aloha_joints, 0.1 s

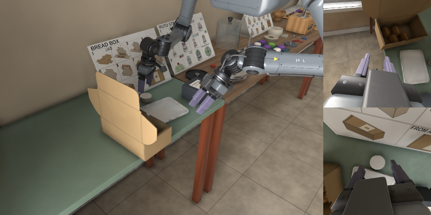R joints -7 16 -20 112 26 -101 66, 377 -249 882, 5 -13 -99, -94 -35 0, 77. L joints 24 47 -57 122 -30 -58 80, 450 120 971, 60 -23 -76, -36 -93 -1, 43. Torso joints 543. Camera 1133 603 1520, -59 -58 -56, -70 71 1
[0.424, 0.827, -0.998, 2.133, -0.518, -1.012, 1.399, 0.46, -0.124, 0.280, -0.343, 1.949, 0.458, -1.757, 1.144, 0.82, 0.543]

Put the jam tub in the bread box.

[0.423, 0.828, -0.997, 2.134, -0.519, -1.012, 1.399, 0.46, -0.123, 0.279, -0.357, 1.921, 0.459, -1.731, 1.155, 0.82, 0.543]
